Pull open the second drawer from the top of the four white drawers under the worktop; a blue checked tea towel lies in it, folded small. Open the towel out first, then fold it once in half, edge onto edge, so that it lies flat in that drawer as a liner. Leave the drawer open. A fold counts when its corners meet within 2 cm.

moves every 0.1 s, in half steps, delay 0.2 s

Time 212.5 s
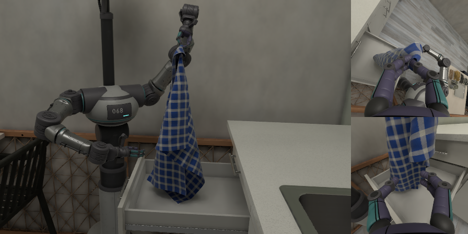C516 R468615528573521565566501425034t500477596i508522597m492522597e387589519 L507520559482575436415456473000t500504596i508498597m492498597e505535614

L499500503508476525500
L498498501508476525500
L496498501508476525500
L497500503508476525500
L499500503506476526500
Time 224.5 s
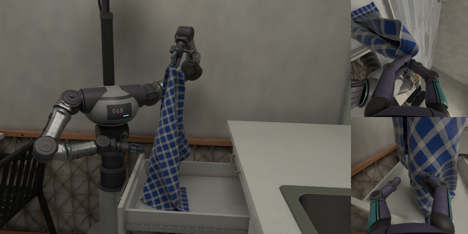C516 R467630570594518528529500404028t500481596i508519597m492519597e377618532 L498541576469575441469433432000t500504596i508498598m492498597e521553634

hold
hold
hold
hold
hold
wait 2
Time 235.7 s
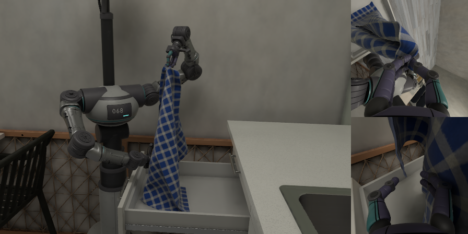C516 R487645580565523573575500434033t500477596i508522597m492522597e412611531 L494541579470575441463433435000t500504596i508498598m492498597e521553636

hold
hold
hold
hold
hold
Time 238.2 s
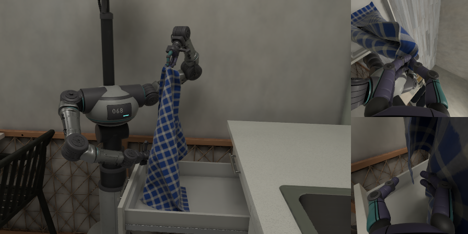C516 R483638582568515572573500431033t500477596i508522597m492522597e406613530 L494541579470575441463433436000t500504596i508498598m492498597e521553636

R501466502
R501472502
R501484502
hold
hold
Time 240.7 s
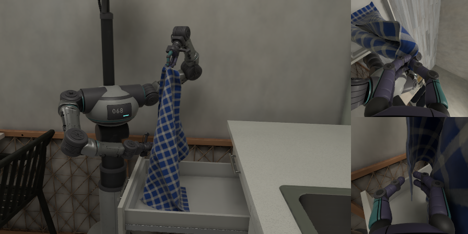C516 R484631583568515572573500431009t500489596i508509597m492509597e407608527 L494541579470575441463433435000t500504596i508498598m492498597e521553636

Rt500504500i500495500m500495500
Rt500504500i500495500m500495500
Rt500504500i500494500m500494500
Rt500505500i500494500m500494500
Rt500506500i500494499m500494499
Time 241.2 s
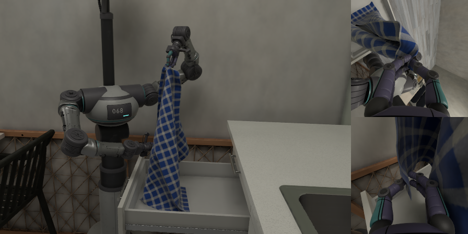C516 R484631583568515572573500431000t500492596i508504598m492503598e407608527 L494541579470575441463433435000t500504596i508498598m492498597e521553636

Rt500504498i500496498m500496498
Rt500511495i500489495m500490495
Rt500518490i500483491m500484492
Rt500522487i500481489m500482490
hold
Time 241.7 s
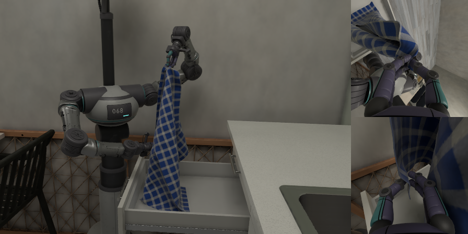C516 R484631583568515572573500431000t500492597i508503599m492502598e407608527 L494541579470575441463433435000t500504596i508498598m492498597e521553636

hold
hold
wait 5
R498492501 L503500501499504496500
R497486499 L508500503497506488500
R497482499 L516500502498508479500
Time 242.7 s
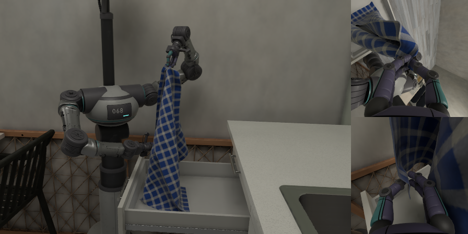C516 R483630583568515572573500431000t500492597i508503598m492502598e407607527 L494541579470575441461434436000t500504596i508498598m492498597e521553636

R498480501499502503500 L522500502498512473500
R498480501 L525500503496514469500
R498476501499502503500 L527500502495514465500
R498466501500502504500 L527502502495516465500
R497452499499504507500 L527502504495516465500
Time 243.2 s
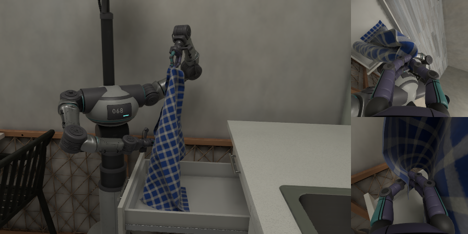C516 R483625583569516571572501430000t500492597i508503598m492502598e407603525 L500542579483579441439444444000t500505596i508498598m492498597e521552636

R497434499499506509500 L527500504495514465500
R497422499498508512500t500520488 L527500504497514465500
R497416499498508512500 L527502502497516467500
R497412499498510512500 L527502502496516467500
R497410497499510513500 L527502504495514465500
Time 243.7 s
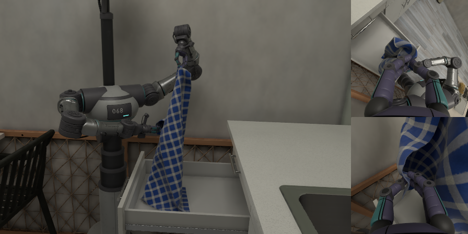C516 R482607582571524567567506426000t500493597i508502598m492502598e408583522 L508542580500579439417466457000t500505596i508498597m492498597e521553636

R496412500499508513500 L526502505495514465500
R496412500498508512500 L525502503497516465500
R496410501496508512500 L527502502497516465500
R497410503498508512500 L527500504496514467500
R497410508498508512500 L527500504496514467500
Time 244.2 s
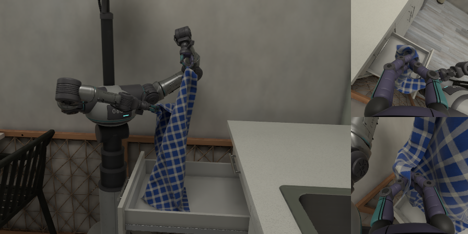C516 R481583582573534560560513421000t500493597i508502598m492502598e404552529 L516543581516574434405494471000t500505596i508499597m492498597e522556639

R495412509498508512500 L530500505497516465500
R496412510499508513500 L533498508497514465500
R495412515501506513500 L540490514499512466500
R494412517500506511500 L547482520503510464500
R495414519500504511500e485472560 L558470526507506463500
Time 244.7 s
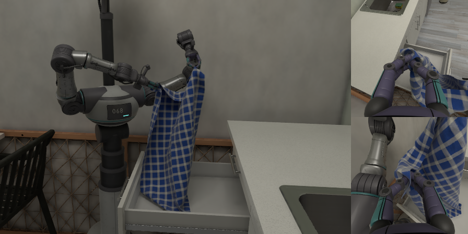C516 R480557585572544554551519416000t500494597i508502598m492502598e396530551 L527542583530564429405528484000t500505596i508499597m492498597e523561642

R494414522500504511500e495484541 L568462535509502464500
R494416522501504513500e501490530 L573454542513498467500
R493416525501504513500e510494524 L575448547513496469500
R493416525500504511500e521496520 L578444549514494471500
R493416525500504511500e531498518 L578444549515492473500
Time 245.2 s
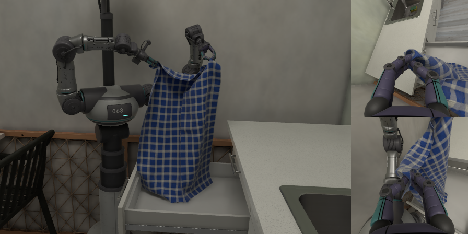C516 R479536590569551552546524415000t500494597i508502598m492502598e395525563 L544531593548559435417555489000t500505596i508499597m492498597e522558642

R494422522502504510500e540502519 L572446546515492473500
R495432519502504510500e545504521 L567450542514492475500
R497450514500504506500e540504519 L552462533511494480500
R497466510501502504500e527504515 L535474523507496486500
R497482503 L518488512
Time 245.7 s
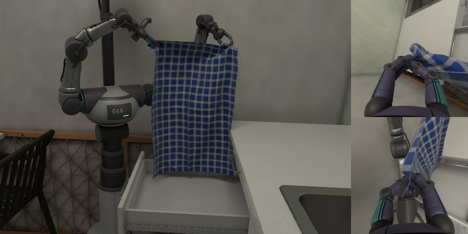C516 R477517596566557549540528413000t500494597i508502598m492501598e405526568 L563518605565553445432573492000t500505596i508498597m492498597e516546637

R498492501500500500500
L502500499
hold
hold
hold
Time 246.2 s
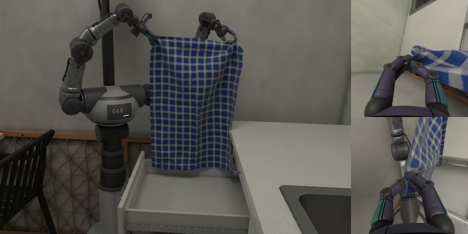C516 R477515597566558549539529413000t500494597i508500598m492501598e407526570 L565516606567552447435575492000t500505596i508498597m492498597e515544636

hold
hold
hold
hold
hold
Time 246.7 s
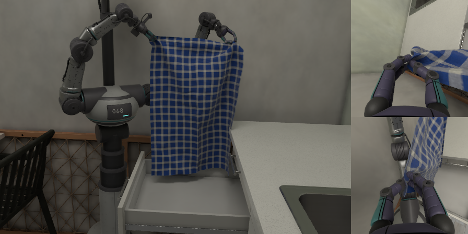C516 R477515597566558549539529413000t500494597i508500598m492501598e407526570 L565516606567552447435575492000t500505596i508498597m492498597e515544636

hold
hold
hold
hold
hold
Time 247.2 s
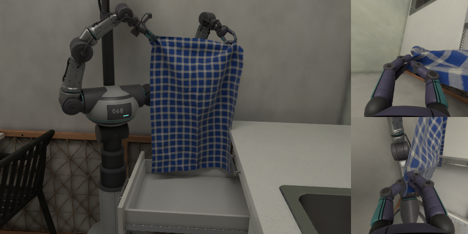C516 R477515597566558549539529413000t500494597i508500598m492501598e407526570 L565516606567552447435575492000t500505596i508498597m492498597e515544636

hold
hold
hold
hold
hold
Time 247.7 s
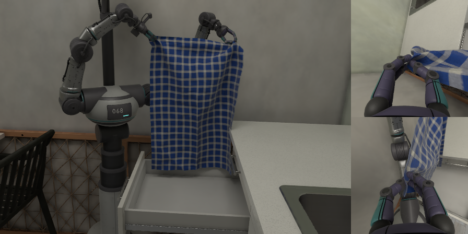C516 R477515597566558549539529413000t500494597i508500598m492501598e407526570 L565516606567552447435575492000t500505596i508498597m492498597e515544636

hold
hold
hold
hold
hold
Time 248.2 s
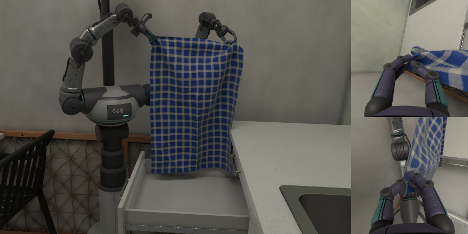C516 R477515597566558549539529413000t500494597i508500598m492501598e407526570 L565516606567552447435575492000t500505596i508498597m492498597e515544636

hold
hold
hold
hold
hold
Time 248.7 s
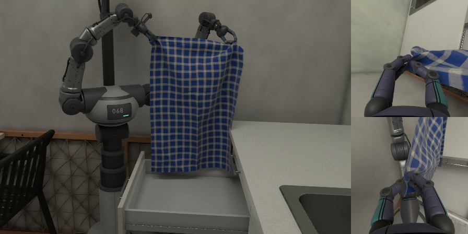C516 R477515597566558549539529413000t500494597i508500598m492501598e407526570 L565516606567552447435575492000t500505596i508498597m492498597e515544636

hold
hold
hold
hold
hold
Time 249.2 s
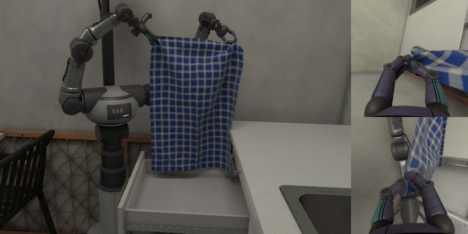C516 R477515597566558549539529413000t500494597i508500598m492501598e407526570 L565516606567552447435575492000t500505596i508498597m492498597e515544636

hold
hold
hold
hold
hold
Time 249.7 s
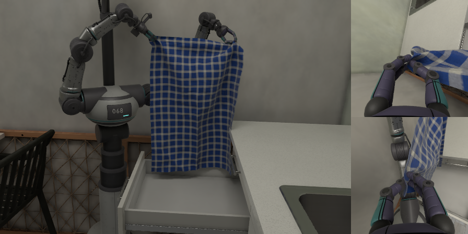C516 R477515597566558549539529413000t500494597i508500598m492501598e407526570 L565516606567552447435575492000t500505596i508498597m492498597e515544636

hold
hold
hold
hold
hold
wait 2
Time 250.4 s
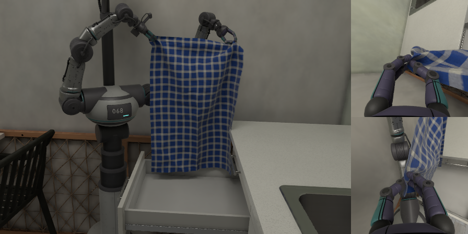C516 R477515597566558549539529413000t500494597i508500598m492501598e407526570 L565516606567552447435575492000t500505596i508498597m492498597e515544636

hold
hold
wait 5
R496500500 L497500499497496499500
R493500499 L491502499496492500500
R491498499 L482504499492484501500
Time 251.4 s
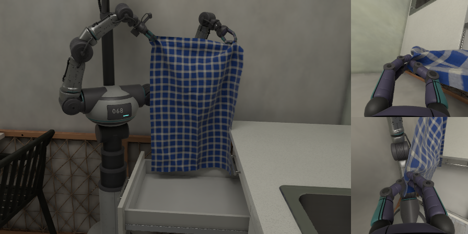C516 R477515597566558549539529413000t500494597i508500598m492501598e407526570 L565516606568552448435575491000t500505596i508498597m492498597e515545636

R491498499 L476504499488478503500
R489498500i500485491 L470504499486474501500
R487498501 L469504497486472501500
R489498500e492500490 L474504489488476503500
R489498500e495502487 L480504478492482501500
